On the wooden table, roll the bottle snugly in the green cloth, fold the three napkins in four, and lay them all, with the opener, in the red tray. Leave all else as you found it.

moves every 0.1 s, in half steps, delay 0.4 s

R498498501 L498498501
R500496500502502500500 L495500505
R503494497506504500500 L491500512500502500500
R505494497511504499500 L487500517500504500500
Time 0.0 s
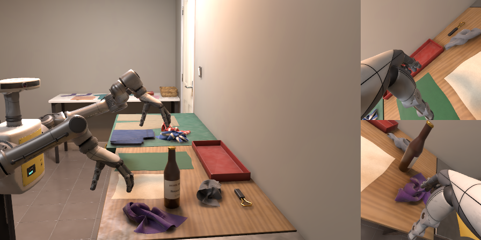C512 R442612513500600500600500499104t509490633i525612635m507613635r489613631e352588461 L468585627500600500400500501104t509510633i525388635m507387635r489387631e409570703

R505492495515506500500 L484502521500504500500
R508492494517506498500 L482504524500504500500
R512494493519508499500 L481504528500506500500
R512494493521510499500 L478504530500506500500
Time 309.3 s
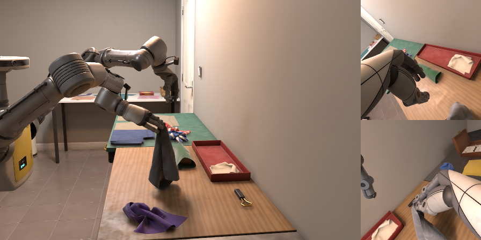C512 R480572569571556543552500415000t518546635i526553635m509553637r489552632e420517491 L489550590503600499464500407035t514475634i525424635m507424635r489424632e403513614

R501482486486482515500t504533484 L478504548494522490500
R501480486485480519500t504533484 L475506549492524490500e464492594
R501478486485480519500t504533484 L475506549490524489500e460498593
R500478485483478520500t504533484 L473508549490526489500e460508593
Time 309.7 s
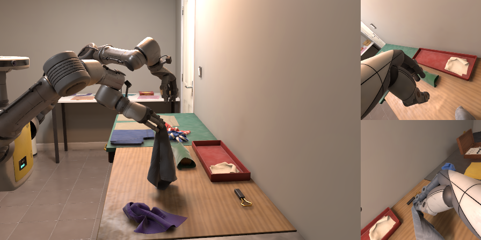C512 R480570567564562545558500418000t518546635i526553635m509553637r489552632e418516487 L487550597508600495452499412035t514475634i525424635m507424635r489424632e399508628

R501478486483478520500t504533484 L474510547490526489500e463516592
R503478488481478520500t504532484 L475510543488524489500e462520585
R502480490479480517500t504532484 L477508535488522489500
R500480492480482516500t504532484 L478510530488522489500
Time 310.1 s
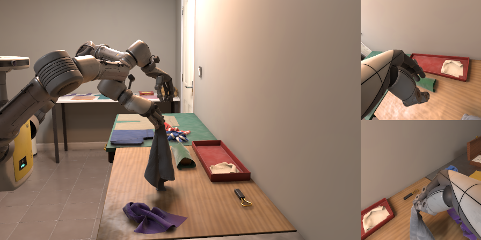C512 R480567563548576545569500428000t518546635i526553635m509553637r489552632e415516479 L482552608514598488437499422035t514475634i525424635m507424635r489424632e390506649

R499480496478482513500t504532484 L481510520488520491500
R499482498479484511500t504532484 L483510512488516491500
R498484500480486507500t504532484m497489494 L486512507488514491500
R498484501478488507500t504532484 L487514501487514493500
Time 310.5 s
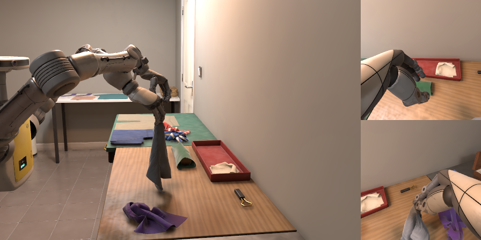C512 R479563561529588539579501439000t518546635i526553635m509553636r489552632e414516476 L478554616519595477424500435035t514475634i525424635m507424635r489424632e381509669

R499484504478488507500t504532484 L488514499487514493500
R499486504478486505500t504532484 L487516501488514491500
R498486501478486505500t504532484 L487518501485514492500
R498484501478486505500t504532484 L487520501485514492500
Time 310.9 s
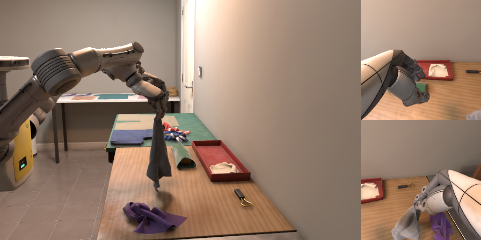C512 R479560560517595527586499449000t518546635i526553635m509553636r489552632e414514479 L475557618522591466416500446035t514475634i525424635m507424635r489424632e375515681

R497486503478484505500t504532484 L487522501485514492500
R498486501478484505500t504532484 L487524501483514494500
R498486501476484504500t504532484 L490526500483514494500
R497486503476482504500t504532484 L490528500483514494500
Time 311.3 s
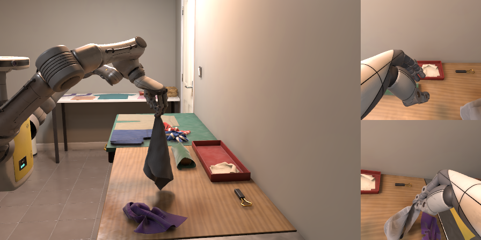C512 R479557560510599512591495458000t518546635i526553635m509553636r489552632e414513484 L473561618523586454411500455035t514475634i525424635m507424635r489424632e371521688

R497486503478482505500t504532484 L489528501481514493500
R497486503478482505500t504532484 L489528501481512493500
R497486503476482504500t504532484 L490530500483512496500e491528518
R498488501476482504500t504532484 L490532500483512496500e492526516
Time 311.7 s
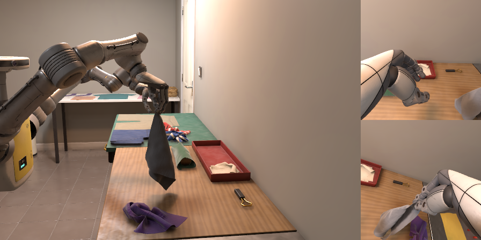C512 R479554560506600495595493471000t518546635i526553635m509553636r489552632e414511490 L471567618522579442406500465035t514475634i525424635m507424635r489424632e367528695

R496490501480484505500t504532484 L490530498483512496500
R496490501481484503500t504532484 L492528498483510496500
R498490501483484504500t504532484 L494528499483508496500
R498490501483486504500t504532484 L494526499484508496500
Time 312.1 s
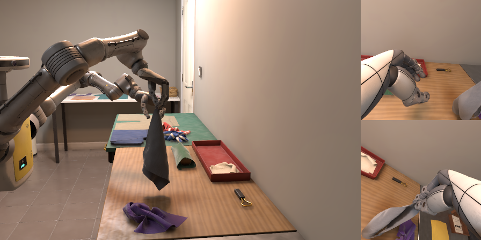C512 R478551561503598478599494486000t518547635i526553635m509553636r489552632e414509496 L469573618519569430403500474035t514475634i525424635m507424635r489424632e364535701

R498492501485486502500t504532484 L494524499486506497500
R496492501487488501500t504532484 L494522499488506497500
R496492501487488501500t504532484 L494520499488506499500
R496494499489490503500t504532484 L494516499490504500500
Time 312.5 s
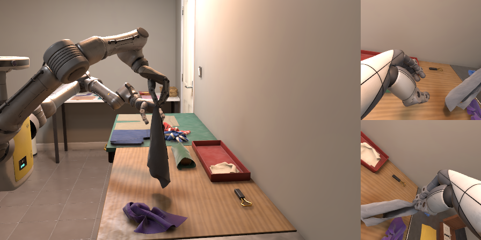C512 R478549561503594465600496498000t518547635i526553635m509553636r489552632e414508500 L467579617515559421402500481035t514475634i525424635m507424635r489424632e362542705

R498494500491492502500t504532484 L494514499492504498500
R498494500493492502500t504532484 L494512499492504498500
R496496499496494501500t504532484 L497508497
R497498497498498500500t504532484
